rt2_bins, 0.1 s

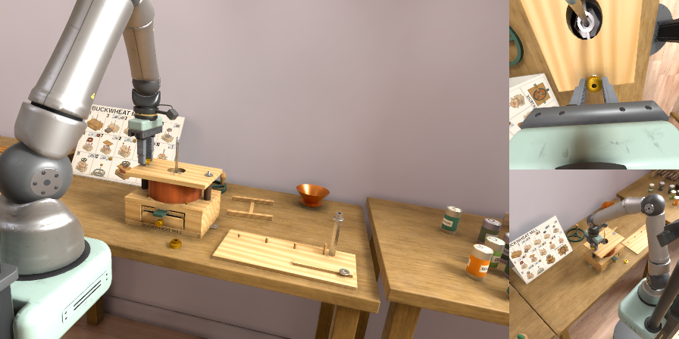R 480 21 180, 0 0 -100, -100 6 0, 28. Base. Camera -475 -470 499, 94 16 -30, 20 -98 10

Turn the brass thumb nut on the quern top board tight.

0 128 128 128 128 128 87 212 128 128 128
